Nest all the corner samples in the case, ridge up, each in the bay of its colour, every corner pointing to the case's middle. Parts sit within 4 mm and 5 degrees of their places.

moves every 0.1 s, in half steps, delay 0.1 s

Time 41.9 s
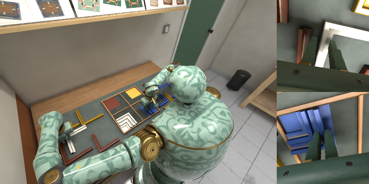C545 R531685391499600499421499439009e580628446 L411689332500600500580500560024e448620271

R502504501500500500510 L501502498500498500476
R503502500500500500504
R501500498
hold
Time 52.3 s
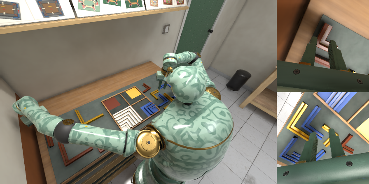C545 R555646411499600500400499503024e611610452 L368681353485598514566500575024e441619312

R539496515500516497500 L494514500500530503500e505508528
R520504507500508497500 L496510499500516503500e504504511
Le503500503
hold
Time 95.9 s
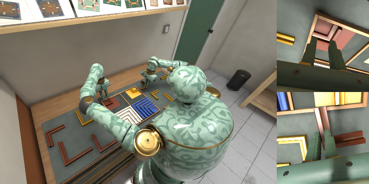C545 R527677442486598485430500571009e606632454 L450676404518597484565501576024e448620338

R418488442500506500500 L409500422505448507500
R419490444499506502500 L409502422503448508500
R420494442500504503500 L407504420503446508500
R422494441500504503500 L410506420502448510500
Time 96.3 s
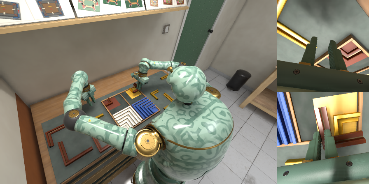C545 R510675430485598486433500574009e588631449 L430676388516598494532500595024e442620319

R420496442502506501500 L409506422502448510500
R419498444502506501500 L409508422501448508500
R419500441 L407510420499448510500
R420500442499504502500 L409512422498448511500
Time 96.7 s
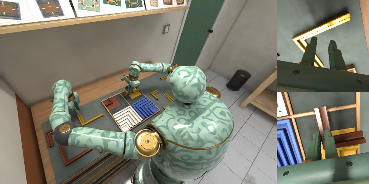C545 R495675419484598487435500576009e574630443 L413677373512599501498500600024e440621309

R420502442500506503500 L409512422497448510500
R422504444500506503500 L411514423497448510500
R427506447502504501500 L417516428498452509500
R434508454502504501500 L427516437496458507500
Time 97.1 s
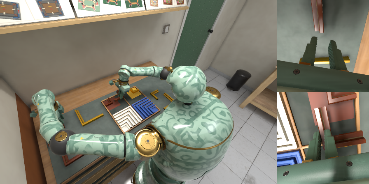C545 R476676405484598487438500578009e555629426 L391681355503600502457500590024e440624302

R454512468 L448516456495470506500
R475512483 L470516477496482505500
R491508495 L488508492
R498502499 L497500497
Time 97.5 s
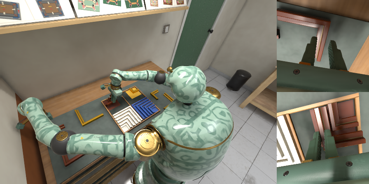C545 R468678399483598488439499579009e549630418 L382684347501600500440500580024e440625304

L501498498502500501500
hold
hold
hold
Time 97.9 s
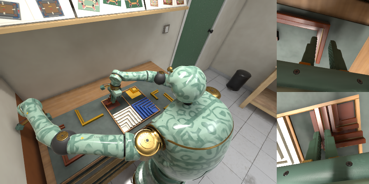C545 R468678399483598488439499579009e549630418 L381684346500600500440500580024e440626304

hold
L502498501
L503498503
hold
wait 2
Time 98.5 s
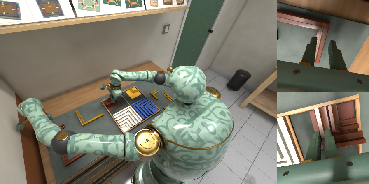C545 R468678399483598488439499579009e549630418 L381684347500600500440500580024e440625304

R503512500 L500508500
R503526500498502499500 L499516502
R503530500 L500520503e499502507
R500524500 L500516500
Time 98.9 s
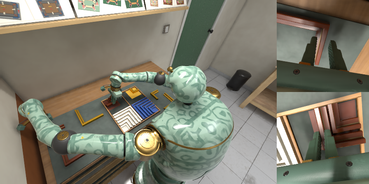C545 R468682399483598487440500580009e549632418 L381687347500600500440500580024e440626304

R500518500 L501510498
R498514499 L501508498
R498508499
R500504500500500500510 L502502501500500500476
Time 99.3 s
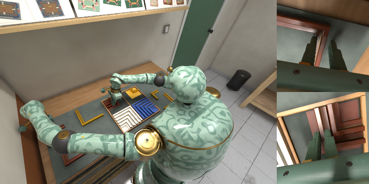C545 R467686399484598487440500580009e549634417 L381690347500600500440500580024e440627305

R500500500500500500504
hold
hold
R503498500 L501496498
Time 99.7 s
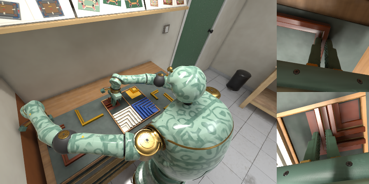C545 R467686399484598487440500580013e548634417 L381690347500600500440500580009e440627305

R503488500 L501486498
R503474500 L501474498
R501458498 L501460498
R501452498500498500511 L503452500
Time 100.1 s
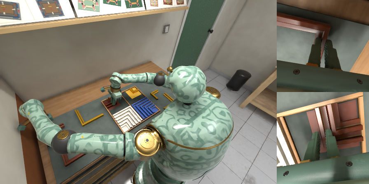C545 R467683400484598487440500580013e549633417 L381686347500600500440500580009e440626305

R509462502500494500500 L510460506498508499500
R519478506501490498500 L522476511498520499500
R539488515501480498500 L547486525500544500500
R558492521503468497500 L569486536500564500500
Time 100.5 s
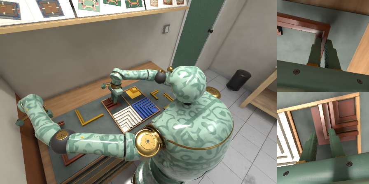C545 R471676401485598487433500574024e551628421 L386679350500600500454500589009e440623301

R574494527504458495500 L589486547500580500500
R583496532504454495500 L598488552500590500500
R585500533504452495500 L600492552500594497500e501494493
R585502533505452497500 L601492555500596497500
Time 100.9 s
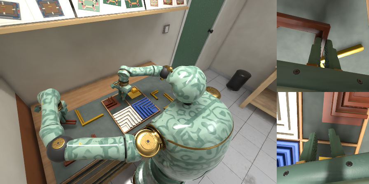C545 R488675408492599486413500550024e562626434 L405677360499600500514500599009e440622297

R585502533505452497500 L601492555500596497500
R585502533505452497500 L603494555498596499500
R586504532505452497500 L603496555498594499500
R586506532505452497500 L601498555500594500500
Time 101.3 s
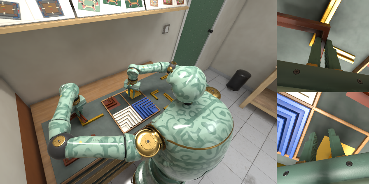C545 R503676414497599489402499521024e572625442 L424675371499600500569501573009e440622299

R585508533507452498500 L601500555501596498500
R585508533507454498500 L602500553500596497500
R585510533507454498500 L600500552498594499500
R583512532506452500500 L599502553500592500500
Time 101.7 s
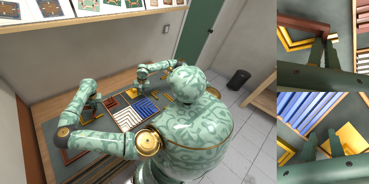C545 R520677421501600493401500487024e587622449 L445675382500600500599500511009e440623308

R585514530507452501500 L599504553500592500500
R585514530506452502500 L598506552500592500500
R579514531504456501500 L592506550501586498500
R569514527504462501500 L581508543500576497500
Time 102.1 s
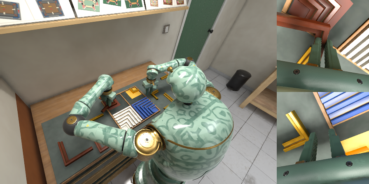C545 R540681429500600498413499451024e608620454 L468677394500600500580500440009e443626327

R548516518503474500500 L556510530500554500500
R529516509503484500500 L531512516500532500500
R511510502 L513508506
R503502500500498500500
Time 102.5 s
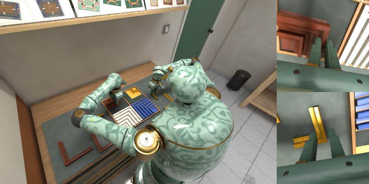C545 R547684431500600500421500439024e615621454 L476679399500600499561500420009e446629333

hold
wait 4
L500498497
hold
hold
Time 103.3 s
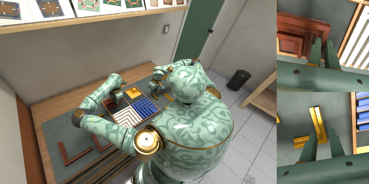C545 R547684431500600500421500439024e616621454 L476679399500600500561500421009e446629333

hold
R501508498 L501512498499500502500
R501518498 L503524500
R501522498 L500526500
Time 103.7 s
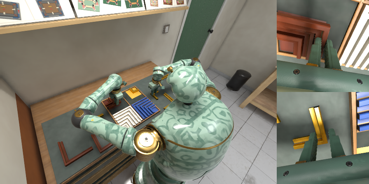C545 R547686431500600500421500439024e616622454 L476682399500600499561499421009e446630334

R500518500 L500522500
R500512500 L498518499500500500500
R500508500 L498514499
R501506498 L498508499
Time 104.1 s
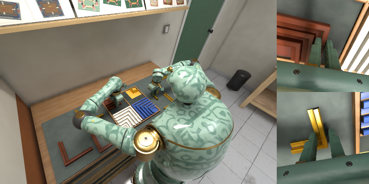C545 R547689431500600500421500439024e615624454 L476686399500600499561499421009e446633334

R501502498500500500476 L500504500500500500510
L500502500500500500503
hold
hold
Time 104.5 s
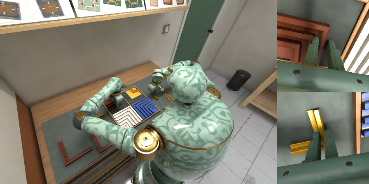C545 R547689431500600500421500439009e615624454 L476687399500600499561499421012e446634333

R500498500 L500498500
R501488498 L501486498
R501474498 L501474498
R501460498 L501460498
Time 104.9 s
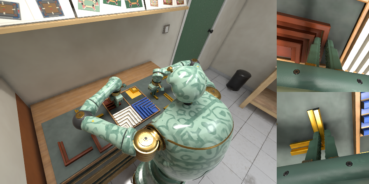C545 R547687431500600500421500439009e616623454 L476684399500600499561499421012e446632334

R498452499 L501452496500502500512
R496458499500494500500 L498460487500506500500
R489472498500484500500 L492474475500514500500
R473480498500468500500 L485486447500532500500
